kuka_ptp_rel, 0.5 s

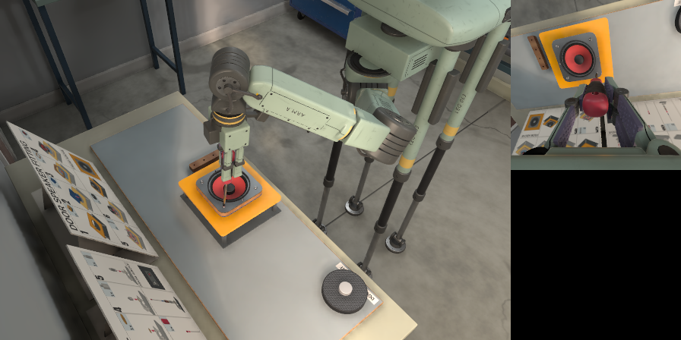R joints -51 112 65 80 69 114 151, 733 52 241, 3 -6 -100, 18 98 -6, 28. Torso joints 605. Base. Camera 1056 568 921, -40 -52 -75, -79 61 0

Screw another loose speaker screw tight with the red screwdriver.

PTP_REL {A1 -4.01, A2 5.54, A3 4.48, A4 0.14, A5 -7.51, A6 -6.99, A7 -55.58}
GRIP(19.5)
SET_torso({t1 1.1})
